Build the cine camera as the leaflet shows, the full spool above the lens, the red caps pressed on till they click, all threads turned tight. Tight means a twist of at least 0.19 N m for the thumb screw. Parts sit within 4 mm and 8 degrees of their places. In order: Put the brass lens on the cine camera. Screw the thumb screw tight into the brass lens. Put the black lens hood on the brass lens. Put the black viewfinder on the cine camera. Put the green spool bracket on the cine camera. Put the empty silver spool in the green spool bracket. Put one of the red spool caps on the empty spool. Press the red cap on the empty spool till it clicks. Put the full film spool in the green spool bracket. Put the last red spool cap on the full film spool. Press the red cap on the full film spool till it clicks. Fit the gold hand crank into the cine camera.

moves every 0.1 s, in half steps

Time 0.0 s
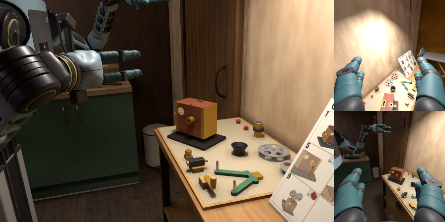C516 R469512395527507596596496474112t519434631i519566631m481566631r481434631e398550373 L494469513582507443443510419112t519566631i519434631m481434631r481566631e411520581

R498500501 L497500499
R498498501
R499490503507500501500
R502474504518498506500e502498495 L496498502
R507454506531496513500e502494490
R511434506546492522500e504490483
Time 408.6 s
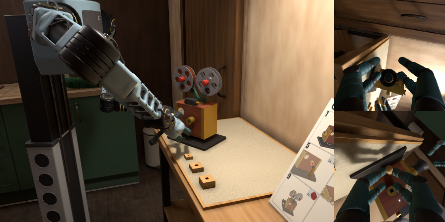C516 R510586486532552579440446559009t518487634i519512630m481516631r481483631e462506395 L488583545598520507518403518037t519527631i519473631m481474631r481527631e423542611

R512494482531506543500e555450533
R509496485533504542500e535480526
R506498489533504542500e522502521
R505502491533504542500e511520515
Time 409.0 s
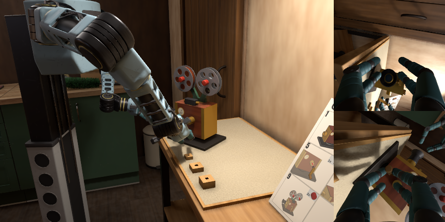C516 R511585484524543587457424549009t518487634i519512630m481516631r481483631e469500399 L487583546598520507518403518037t519527631i519473631m481474631r481527631e423541611

R503504492533504542500e503536512
R505506491533504542500e498542510
R505508491535504542500e497546512
R503510492532506541500e495552513
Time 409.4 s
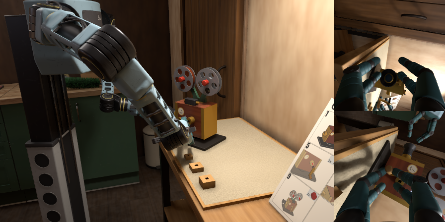C516 R512586482517531594478409534009t518487634i519512630m481516631r481483631e469506401 L488583545598520507518403518037t519527631i519473631m481474631r481527631e423541611

R502512495527504534500e489550511
R503512497522504526500e489548511
R501512497513502516500e491538508
R500510500508502509500e492526506
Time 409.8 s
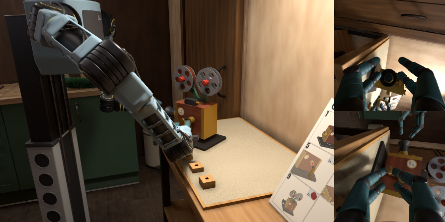C516 R513588482515522596492403523009t518487634i519512630m481516631r481483631e468514403 L487583545598520507518403518037t519527631i519473631m481474631r481527631e423541611

hold
hold
R498500501
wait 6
R500500500
R502502499
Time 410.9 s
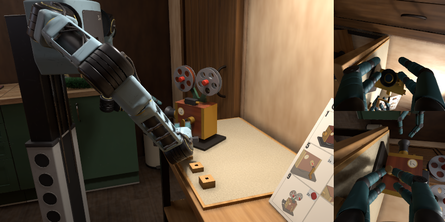C516 R513589482515521597493403522009t518487634i519512630m481516631r481483631e467515403 L487583545598520507518403518037t519527631i519473631m481474631r481527631e423541611

R504504500497502499500
R506506500
R506506500497502497500
R504506500
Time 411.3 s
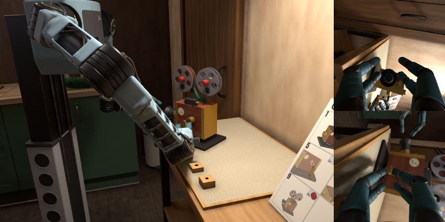C516 R514590482516522596493403524009t518487634i519512630m481516631r481483631e467516404 L488583545598520507518403518037t519527631i519473631m481474631r481527631e423541611

hold
hold
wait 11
R499500503
hold
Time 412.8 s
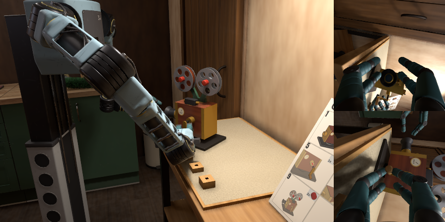C516 R515590482516523596492403524009t518487634i519512630m481516631r481483631e467516404 L487583545598520507518403518037t519527631i519473631m481474631r481527631e423541611

hold
R501498502
R501498502
R502498504
hold
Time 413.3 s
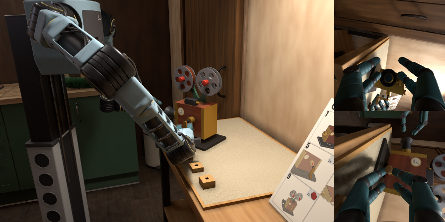C516 R515590482516523596492403524009t518487634i519512630m481516631r481483631e468516405 L487583545598520507518403518037t519527631i519473631m481474631r481527631e423541611

R502498504
R502500504
R502500504
R502500506
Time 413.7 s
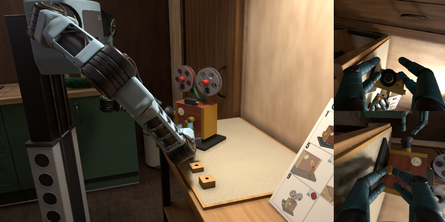C516 R516590483516523596492403524009t518487634i519512630m481516631r481483631e468517405 L487583546598520507518403518037t519527631i519473631m481474631r481527631e423541611

R505498507
R506498508
R506498508
R507498510
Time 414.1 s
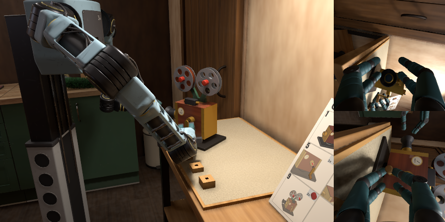C516 R517590484516523596492403524009t518487634i519512630m481516631r481483631e469517406 L488583546598520507518403518037t519527631i519473631m481474631r481527631e423541611

R506498508
R506498508
R505500507
hold
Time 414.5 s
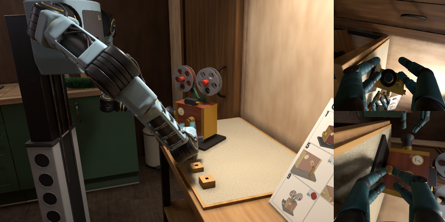C516 R518590485516523596492403524009t518487634i519512630m481516631r481483631e469517407 L488583546598520507518403518037t519527631i519473631m481474631r481527631e423541611

R502500504
R501498502
hold
hold
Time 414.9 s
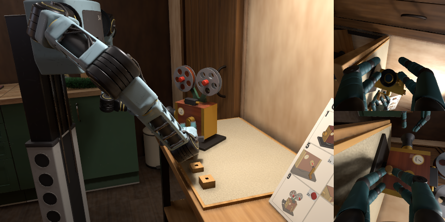C516 R518590486516523596492403524009t518487634i519512630m481516631r481483631e470517407 L487583546598520507518403518037t519527631i519473631m481474631r481527631e423541611

hold
Rt500508497i500490496
Rt500499500i500499500
Rt500498500i500502500m500502500r500498500
Rt500496500i500504500m500505500r500495500
Rt500488498i500511500m500510500r500490500
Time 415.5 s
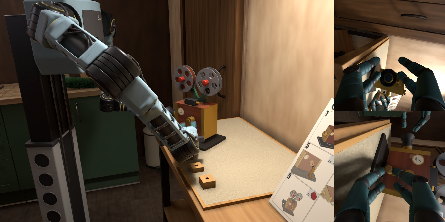C516 R518590486516523596492403524014t518484634i519514631m481518631r481482631e470517407 L488583546598520507518403518037t519527631i519473631m481474631r481527631e423541611

Rt500489497i500511500m500506500r500494500
Rt500495498i500506501m500501500r500499500
Rt500501499i500500501
Rt500504500r500503500
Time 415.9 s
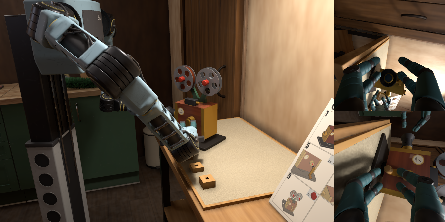C516 R518590486516523596492403524032t518475632i519523631m481523631r481477631e470517407 L487583546598520507518403518037t519527631i519473631m481474631r481527631e423541611

Ri500498500
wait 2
R497498499
R498498494
R495494489
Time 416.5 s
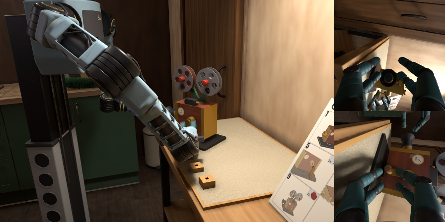C516 R518590485516523596492403524026t518479632i519521631m481521631r481479631e470517407 L488583546598520507518403518037t519527631i519473631m481474631r481527631e423541611

R494492481
R492484475
R489476470
R487464469
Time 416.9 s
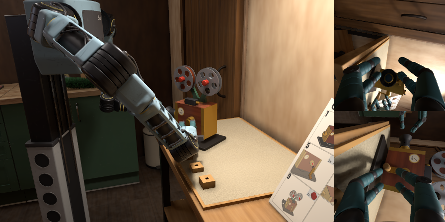C516 R517588481516523596492403524026t518479632i519521631m481521631r481479631e468515405 L488583546598520507518403518037t519527631i519473631m481474631r481527631e423541611

R485456469
R486454473
R487460479500498500500e479474470
R490472487e483488479
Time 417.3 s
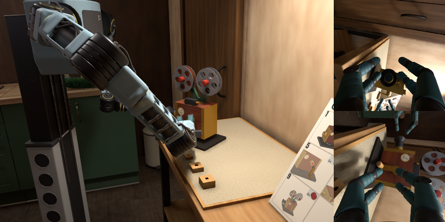C516 R515581477516523596492403524026t518479632i519521631m481521631r481479631e465510399 L487583545598520507518403518037t519527631i519473631m481474631r481527631e423541611

hold
hold
hold
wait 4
R498498501498502496500t500507500i500494500m500494500r500506500 L497496499496502500500t500512500i500489500m500488501r500511500
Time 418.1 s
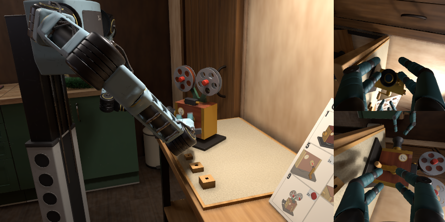C516 R515580476515523596492403524026t518479632i519521631m481521631r481479631e464509397 L487583545598520507518403518037t519527631i519473631m481474631r481527631e423542611

R496498500493506490500 L496494495489506500500t500516500i500484500m500483501r500516500
R490500502490510481500t500507499m500494500 L496488491479510502500
R486500502484514472500t500507499i500494500m500494500r500506500 L495482487471514504500
R481500501480516463500i500494500m500494500r500506500 L493478483462518503500
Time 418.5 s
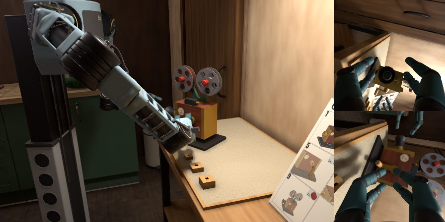C516 R514580477522526594485405529012t518487631i519515631m481515631r481485631e460509395 L487582544598521501520405525067t519542631i519459631m481459632r481541632e424540613

R481500501478518457500m500494500 L492474482458522503500
R479500502476520454500t500506498i500490496m500489496r500510496 L493474479454522504500t500501500
R479502502476522454500t500501500i500498499m500498499r500502499 L493474479454524504500
R479502502476522454500i500500501 L493474479452524505500
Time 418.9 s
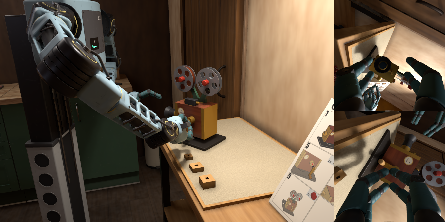C516 R512580477538530588467416543000t518492630i519507630m481507630r481493630e451512390 L486578540596522485526414545069t519543631i519458631m481457632r481543631e426534618

R479502502474522454500t500498501i500502501m500503501r500498501 L493472479452524505500
R479502502471518456500 L492472477452524505500
R480502500468512461500r500499501 L492474477452524505500
R480502500463504468500 L492474477453524502500
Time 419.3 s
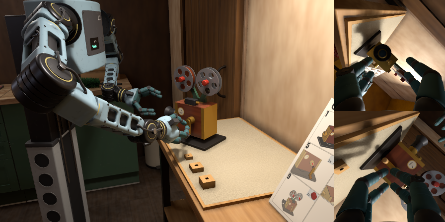C516 R510581477554531578454433558003t518491631i519509631m481510631r481491631e438519388 L485573536593518467535430561069t519543631i519458631m481457632r481543631e429529622

R483500501458496477500 L493474479453524502500
R483500501453488485500 L495474478453524502500
R486498502449484491500 L495474478452524505500
R486498502448482494500 L495474478452524505500
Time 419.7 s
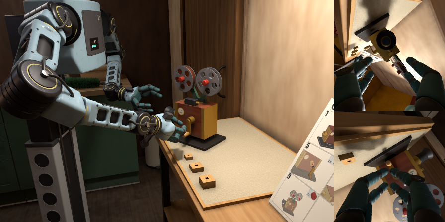C516 R507581477555544571445454570003t518491631i519509631m481510631r481490631e432521388 L485569532587508452545448572069t519543631i519458631m481457632r481543631e431526625

R486498502446482497500e498502501 L499470481452524505500
R486498502446482497500 L509464485452524505500
R486498504446480497500 L522454491452524505500
R487498505448482496500 L539442501452524505500
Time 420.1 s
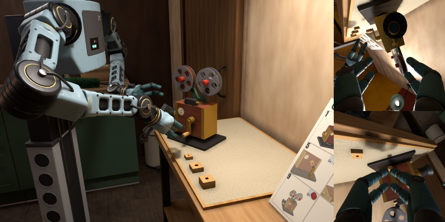C516 R505582477549562561437477574003t518491631i519509631m481510631r481490631e432521388 L486563529580496440556469577069t519543631i519458631m481457632r481543631e435524626

R492498508451482497500 L551432509453524502500
R499500513460486497500 L562426513454522504500
R505500517469488498500 L566426511458520503500
R510500519480492498500 L562436504464516502500
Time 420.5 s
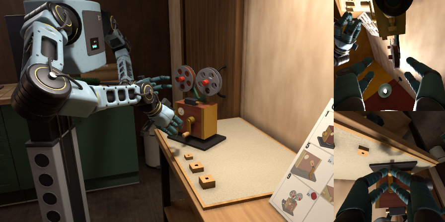C516 R504582478546574549430496572003t518491631i519509631m481510631r481490631e437524390 L495552531572482433566490574069t519543631i519458631m481457632r481543631e440518628

R511498517 L555448496472514501500
R509498511 L539464490483508501500
L526476489
L513488490
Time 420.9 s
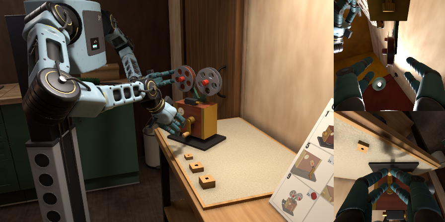C516 R506582481545577546429500570003t518491631i519509631m481510631r481490631e440526392 L503545530568474432571499571069t519543631i519458631m481457632r481543631e442518628

hold
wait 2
R498500501
hold
hold
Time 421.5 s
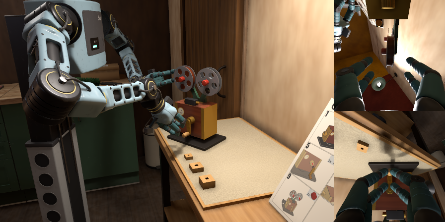C516 R506582481545576546429500570003t518491631i519509631m481510631r481490631e440526393 L503544529568474432570500571069t519543631i519458631m481457632r481543631e443519627

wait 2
R502498504 L504496494t500496500i500504500m500504500r500496500
R505498507 L510494487501502497500
R511498515 L520488476503502497500t500500499i500501500m500500499r500499500
R517498519498500501500 L530486468505502496500t500493499i500513499m500512499r500488499
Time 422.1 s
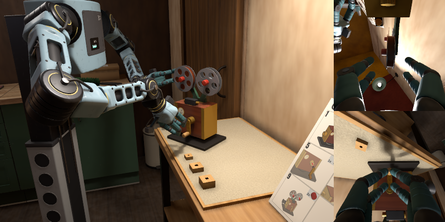C516 R507582482545576546429500570003t518491631i519509631m481510631r481490631e441527393 L505544527568474431571499571064t519540631i519460631m481460632r481540631e443520627

R519498525 L534484462505502496500t500499500i500501500m500501500r500499500
R521498524 L536484461t500491500i500512499m500512499r500488499
R518498523 L533484464t500502500i500496500m500497500r500504500
R516498517 L528486469502500499500t500502500
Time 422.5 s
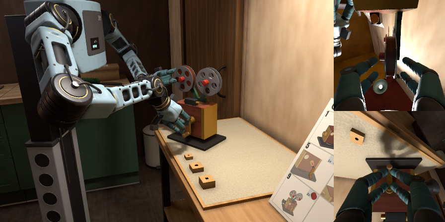C516 R511582485545577545429500570003t518491631i519509631m481510631r481490631e444530397 L511541521567474430571496570051t519535631i519468631m481467631r481533631e446525624

R510500513 L520488476
R506500508 L512492482
L507496491
L502498495
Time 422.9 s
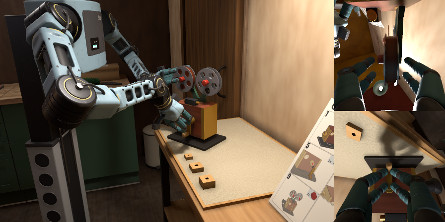C516 R512582487545577545429500570003t518491631i519509631m481510631r481490631e446531399 L514540518567474430571495570060t519539631i519462631m481462631r481538631e448527622

hold
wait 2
Lt500488500i500512500m500512500r500488500
hold
Rr500501500 Lt500488500i500512500m500512500r500488500
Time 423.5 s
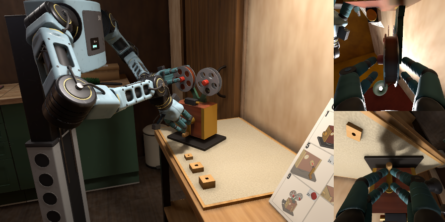C516 R512582487545577545429500570003t518491631i519509631m481510631r481490631e446531399 L514540518567474430571496570052t519534631i519466631m481466631r481535631e448527621

Lt500491500i500508500m500512500r500488500
Lt500501500i500499500m500512500r500488500
Lm500512500r500488500
Lt500495499i500507499m500502499r500498499
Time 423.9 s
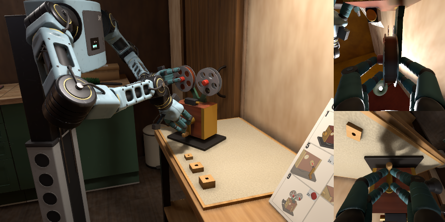C516 R512582487545577545429500570003t518491631i519509631m481510631r481491631e446531399 L514540518567474430571495570046t519530632i519468632m481482631r481519631e448527621

Lt500490498i500513497m500504497r500496497
Lt500488497i500516496m500506496r500494496
hold
Li500515496m500504498
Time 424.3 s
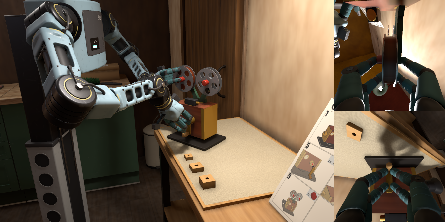C516 R512582487545577545429500570003t518491631i519509631m481510631r481491631e446531399 L514540518567474430571495570042t519528631i519470631m481484629r481516629e448527621

Li500515497
Lr500496499
hold
Rr500499500
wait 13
Rr500501500
hold
hold
hold
hold
hold
Rr500499500
hold
hold
Lm500503499
hold
hold
hold
hold
hold
hold
hold
hold
Li500516496
hold
Rr500500501
Lr500497499
hold
L498498501498500501500
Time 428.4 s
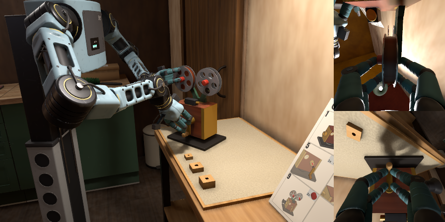C516 R512582487545577545429500570003t518491631i519509631m481510631r481490632e446531399 L514540518567474430571495570042t519528631i519470631m481484629r481516629e448527621

Rr500500499 L499498503
L500498504497500503500
L502498504495500504500
L502498506495500504500
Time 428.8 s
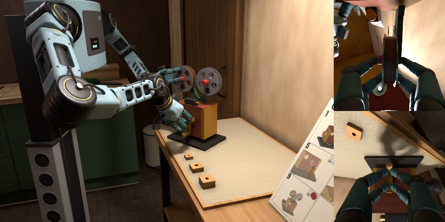C516 R512582487545577545429500570003t518491631i519509631m481510631r481491631e446531399 L514540518567474431571497570042t519528631i519470631m481484629r481516629e448527622

L502498506495500504500
L502498506495500504500
L504498505493500505500
L504498505493500505500
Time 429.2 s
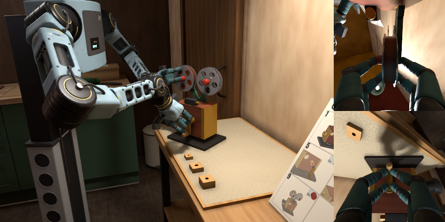C516 R512582487545577545429500570003t518491631i519509631m481510631r481490631e446531399 L515540519568474431571501570042t519528631i519470631m481484629r481516629e448527622

L502498506495500504500
L502498504497500503500
hold
hold
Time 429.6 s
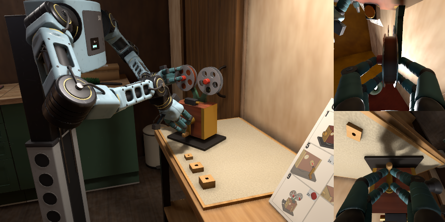C516 R512582487545577545429500570003t518491631i519509631m481510631r481490631e446531399 L516540520568474432571504570042t519528631i519470631m481484629r481516629e448527622

L498500501
hold
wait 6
L497500499t500491498i500514497
L495500498502500499500t500496499i500506499m500501500r500499500
